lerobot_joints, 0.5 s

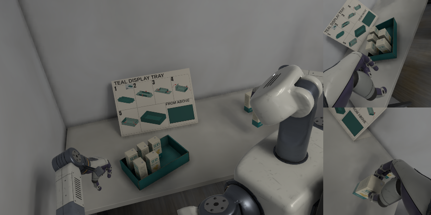R joints 80 96 -77 125 69 -63 41, 450 -427 185, 0 0 -100, 99 -12 0, 33, tips 15 21 124, 24 68 125, 7 69 125, -10 41 57, -21 40 52. L joints 73 66 -66 90 108 -70 -43, 557 332 172, 0 0 -100, -47 88 0, 30, tips 15 -15 125, 15 -78 125, 6 -44 74, -10 -40 66, -22 -39 60. Torso joints 638. Base. Camera -222 536 987, 70 -45 -56, -60 -80 -11
{"right_j1.pos": 79.9, "right_j2.pos": 96.2, "right_j3.pos": -76.5, "right_j4.pos": 124.6, "right_j5.pos": 69.5, "right_j6.pos": -62.6, "right_j7.pos": 41.0, "right_grip.pos": 34, "right_thumb_x.pos": 15.5, "right_thumb_y.pos": 20.8, "right_thumb_z.pos": 124.3, "right_index_x.pos": 24.2, "right_index_y.pos": 68.2, "right_index_z.pos": 125.2, "right_middle_x.pos": 6.6, "right_middle_y.pos": 68.7, "right_middle_z.pos": 125.0, "right_ring_x.pos": -10.2, "right_ring_y.pos": 41.2, "right_ring_z.pos": 57.2, "right_little_x.pos": -21.3, "right_little_y.pos": 40.1, "right_little_z.pos": 51.9, "left_j1.pos": 73.4, "left_j2.pos": 66.3, "left_j3.pos": -66.3, "left_j4.pos": 89.7, "left_j5.pos": 107.9, "left_j6.pos": -70.3, "left_j7.pos": -43.3, "left_grip.pos": 32, "left_thumb_x.pos": 14.6, "left_thumb_y.pos": -15.4, "left_thumb_z.pos": 124.6, "left_index_x.pos": 15.3, "left_index_y.pos": -77.9, "left_index_z.pos": 125.3, "left_middle_x.pos": 6.5, "left_middle_y.pos": -43.6, "left_middle_z.pos": 74.0, "left_ring_x.pos": -10.3, "left_ring_y.pos": -40.2, "left_ring_z.pos": 66.4, "left_little_x.pos": -21.5, "left_little_y.pos": -39.3, "left_little_z.pos": 59.6, "t1.pos": 638.1, "forward.pos": 0.0, "left.pos": 0.0, "turn_left.pos": 0.0}

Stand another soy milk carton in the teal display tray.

{"right_j1.pos": 81.6, "right_j2.pos": 69.9, "right_j3.pos": -75.7, "right_j4.pos": 127.1, "right_j5.pos": 58.8, "right_j6.pos": -79.2, "right_j7.pos": 63.5, "right_grip.pos": 19, "right_thumb_x.pos": 17.3, "right_thumb_y.pos": 41.7, "right_thumb_z.pos": 119.3, "right_index_x.pos": 22.7, "right_index_y.pos": 57.6, "right_index_z.pos": 122.4, "right_middle_x.pos": 6.1, "right_middle_y.pos": 58.0, "right_middle_z.pos": 121.2, "right_ring_x.pos": -10.0, "right_ring_y.pos": 42.8, "right_ring_z.pos": 55.5, "right_little_x.pos": -21.6, "right_little_y.pos": 41.8, "right_little_z.pos": 51.2, "left_j1.pos": 73.5, "left_j2.pos": 66.4, "left_j3.pos": -66.2, "left_j4.pos": 89.8, "left_j5.pos": 108.0, "left_j6.pos": -70.4, "left_j7.pos": -43.2, "left_grip.pos": 32, "left_thumb_x.pos": 14.1, "left_thumb_y.pos": -15.5, "left_thumb_z.pos": 124.5, "left_index_x.pos": 15.4, "left_index_y.pos": -77.9, "left_index_z.pos": 125.3, "left_middle_x.pos": 6.5, "left_middle_y.pos": -43.6, "left_middle_z.pos": 73.6, "left_ring_x.pos": -10.3, "left_ring_y.pos": -40.2, "left_ring_z.pos": 66.4, "left_little_x.pos": -21.2, "left_little_y.pos": -39.3, "left_little_z.pos": 59.7, "t1.pos": 636.5, "forward.pos": 0.0, "left.pos": 0.0, "turn_left.pos": 0.0}
